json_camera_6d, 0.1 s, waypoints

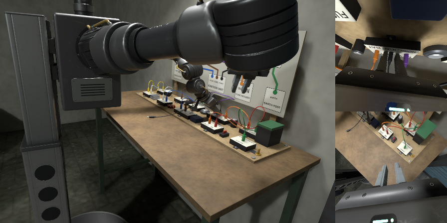R 227 -73 674, -2 63 77, 100 8 -4, 20. L 270 7 1133, 64 63 44, -30 -33 90, 20. Base. Camera 415, 6 -94 -33
{"right": {"position": [0.227, -0.073, 0.674], "rotation": [0.088, -0.770, 0.632, 0.996, 0.080, -0.040], "gripper": 0.020}, "left": {"position": [0.270, 0.007, 1.133], "rotation": [-0.709, 0.705, 0.025, -0.296, -0.330, 0.896], "gripper": 0.020}, "base": [0.000, 0.000, 0.000]}

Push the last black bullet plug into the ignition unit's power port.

{"right": {"position": [0.227, -0.074, 0.673], "rotation": [0.078, -0.770, 0.633, 0.997, 0.073, -0.034], "gripper": 0.020}, "left": {"position": [0.247, -0.033, 1.111], "rotation": [-0.705, 0.709, 0.018, -0.302, -0.323, 0.897], "gripper": 0.020}, "base": [0.000, 0.000, 0.001]}
